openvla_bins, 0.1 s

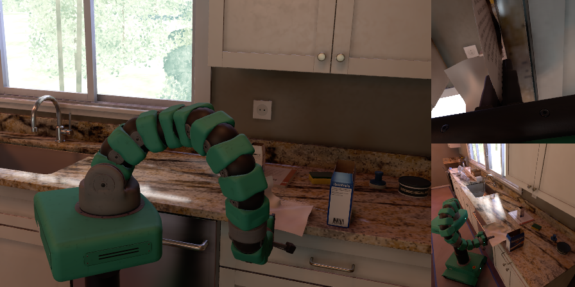R 176 247 1476, 31 -19 93, -4 98 21, 2. Camera 619, 3 -97 -26

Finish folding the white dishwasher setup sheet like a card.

128 128 128 128 128 128 0
